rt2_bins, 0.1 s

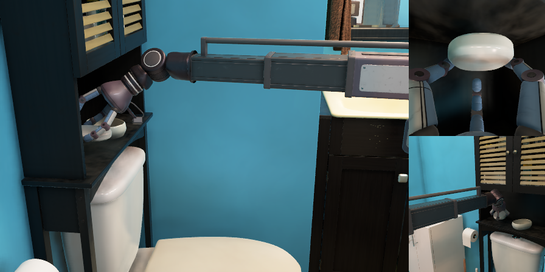R 880 -477 92, 82 -7 -56, 35 84 41, 70, tips 0 -52 147, 50 33 149, -14 8 147. Camera 978 741 456, -32 -89 -33, -94 34 -1

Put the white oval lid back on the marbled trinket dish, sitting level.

0 124 119 128 128 128 113 157 128 128 128 128 128 128 128 128 128
